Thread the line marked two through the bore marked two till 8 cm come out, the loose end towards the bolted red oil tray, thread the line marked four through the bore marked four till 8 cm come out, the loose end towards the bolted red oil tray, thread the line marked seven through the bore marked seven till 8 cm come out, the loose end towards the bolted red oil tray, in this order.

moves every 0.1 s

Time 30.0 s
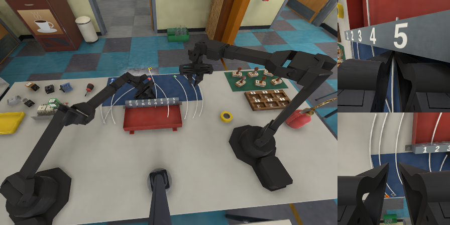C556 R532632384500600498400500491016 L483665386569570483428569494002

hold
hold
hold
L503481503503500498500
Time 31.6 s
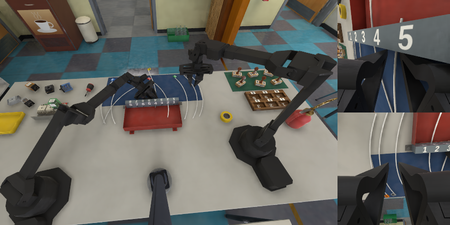C556 R532632384500600498400500491016 L484664386570569483429570493020

L484441506509497507500
L481425505513496512500
L484415502518495516500
L491421495521493521500
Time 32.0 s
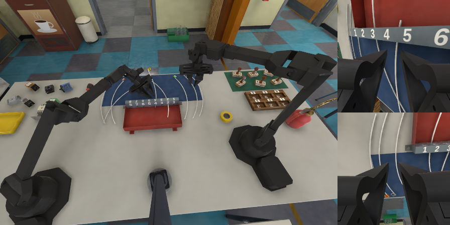C556 R532632384500600498400500491016 L478654387558581492419558495021

L499435486522492526500
L506449477523492528500
L511462472523493530500
L514480471522493531500
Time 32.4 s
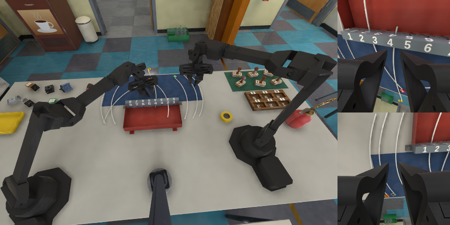C556 R532632384500600498400500491016 L478648381532594510405532495021

L514496475520494530500
L511511481515495523500
L508526489510497515500
L503533498
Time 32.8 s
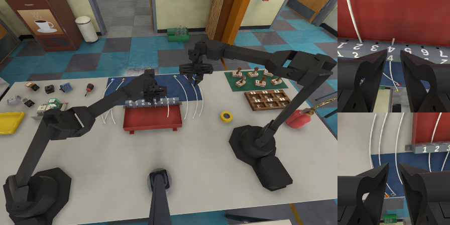C556 R532632384500600498400500491016 L481652374503596527400506492021

L500530504
L500524507502500501500
L500518506
L499512506
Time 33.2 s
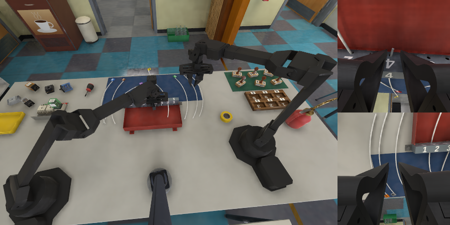C556 R532632384500600498400500491016 L481662375500596528400502492021

L499507505
hold
hold
hold
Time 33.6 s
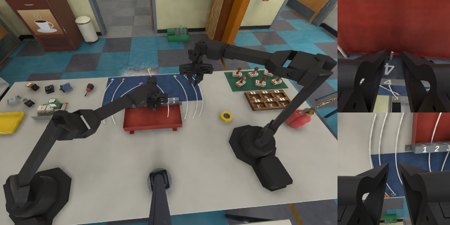C556 R532632384500600498400500491016 L481665375500596528400502492021

hold
L501495503501499499479
L503493502
L506481496503500497500
L508470487504500495500
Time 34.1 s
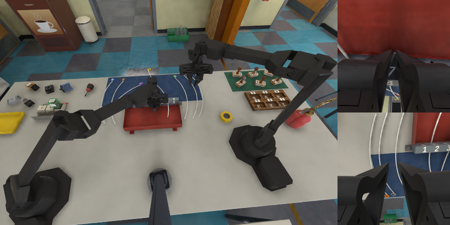C556 R532632384500600498400500491016 L482665375500596528400502492005

L506466479
L507462473505499495500
L509463470
L510464470
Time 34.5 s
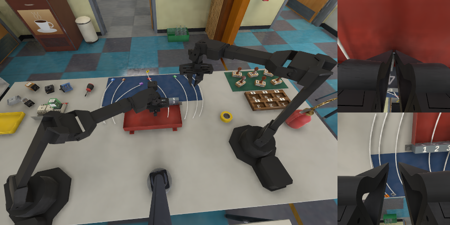C556 R532632384500600498400500491016 L482665367500596528400502492002

L509465473
L509467477504501495500
L507468485
hold
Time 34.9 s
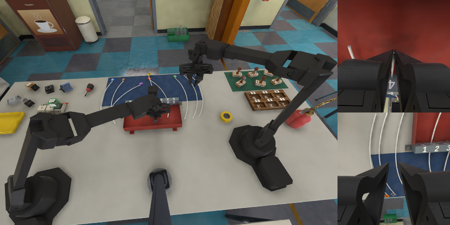C556 R532632384500600498400500491016 L484663358500596528400502492002

hold
hold
hold
L506470503504500495514
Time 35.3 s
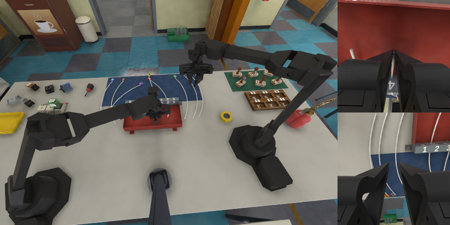C556 R532632384500600498400500491016 L484663356500596528400502492002

hold
L505469503
hold
hold
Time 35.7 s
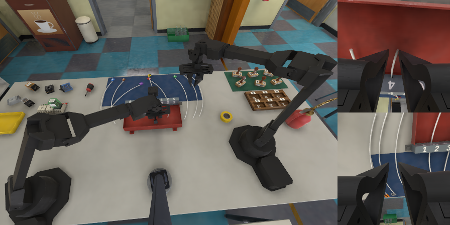C556 R532632384500600498400500491016 L484663356500596529400502492016

hold
L505466503
L504450504501501495500
L499431505499503495500
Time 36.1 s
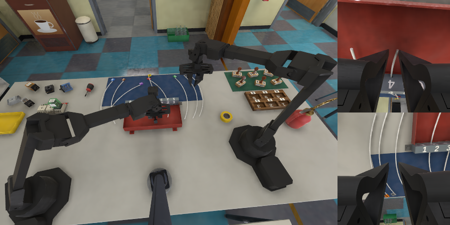C556 R532632384500600498400500491016 L484662356500596528400502492016

L482418505494505495500
L461418505491506496500
L441432505490506496500
L426451505490505497500
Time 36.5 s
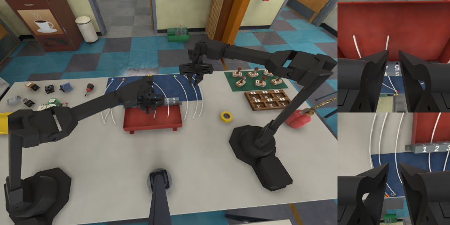C556 R532632384500600498400500491016 L475647357501599517400501500016

L418468504491505497500
L414477504491505498500
L413480503492505498500
L412481503492504498500
